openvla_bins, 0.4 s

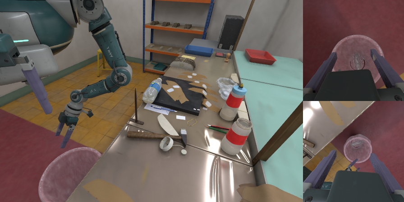R -259 23 275, -4 80 59, -92 20 -33, 80. L -426 178 654, -47 87 15, -66 -45 60, 80. Camera 1208, 4 -80 -59

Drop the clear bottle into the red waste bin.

done
